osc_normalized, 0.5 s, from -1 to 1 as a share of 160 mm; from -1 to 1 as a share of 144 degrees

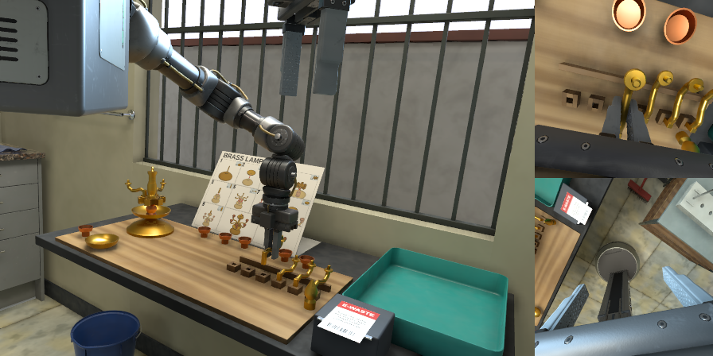R 351 -164 466, 0 0 -100, 0 -100 0, 110. L 470 324 74, 1 -1 -100, 70 -71 1, 10. Camera 215 -570 437, 24 95 -18, 97 -23 8

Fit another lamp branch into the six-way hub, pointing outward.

[0.000, 0.000, 0.000, 0.000, 0.000, 0.000, -1.00, -0.649, 0.348, 0.201, -0.001, 0.001, 0.213, 1.00]
